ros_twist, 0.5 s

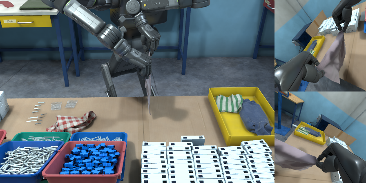R 514 -230 229, -1 18 -98, 66 74 13, 0, tips 15 40 125, 19 53 126, 7 45 63, -10 43 56, -22 41 51. L 334 -115 230, 6 -2 -100, -91 -40 -5, 0, tips 15 -39 124, 17 -53 125, 6 -45 63, -10 -43 56, -22 -42 51. Base. Camera 1429 -703 808, -76 36 -53, 44 90 -1

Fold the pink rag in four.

right_twist: {linear: {x: -0.096, y: -0.084, z: 0.002}, angular: {x: 0.28, y: -0.31, z: -0.34}}
right_gripper: {position: 0.000}
right_thumb: {thumb_x: 0.000, thumb_y: 0.000, thumb_z: 0.000}
right_index: {index_x: 0.000, index_y: 0.000, index_z: 0.000}
right_middle: {middle_x: 0.000, middle_y: 0.000, middle_z: 0.000}
right_ring: {ring_x: 0.000, ring_y: 0.000, ring_z: 0.000}
right_little: {little_x: 0.000, little_y: 0.000, little_z: 0.000}
left_twist: {linear: {x: 0.002, y: 0.013, z: 0.012}, angular: {x: -0.02, y: -0.04, z: -0.19}}
left_gripper: {position: 0.000}
left_thumb: {thumb_x: 0.000, thumb_y: 0.000, thumb_z: 0.000}
left_index: {index_x: 0.000, index_y: 0.000, index_z: 0.000}
left_middle: {middle_x: 0.000, middle_y: 0.000, middle_z: 0.000}
left_ring: {ring_x: 0.000, ring_y: 0.000, ring_z: 0.000}
left_little: {little_x: 0.000, little_y: 0.000, little_z: 0.000}
cmd_vel: {linear: {x: 0.000, y: 0.000}, angular: {z: 0.000}}
